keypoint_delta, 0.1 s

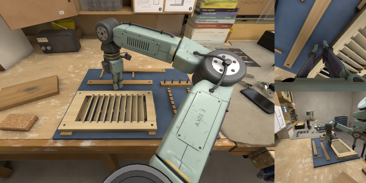R -100 375 439, 0 100 0, 57 0 -82, 10. Base. Head 0 44. Camera 433, 0 69 72, 100 0 0

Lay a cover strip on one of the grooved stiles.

R518488513489500528511500472 E500500
